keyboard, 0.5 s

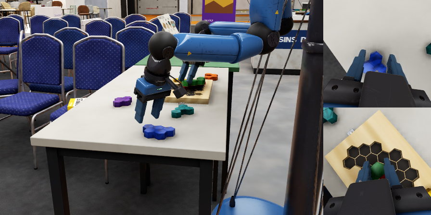R 93 315 1316, -35 84 -41, -76 0 65, 30. L -45 327 918, -21 94 27, 78 0 63, 49. Base. Camera 379, 0 31 95, 100 1 0

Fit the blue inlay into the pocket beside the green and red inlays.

R> f17 s1 x30 L> f21
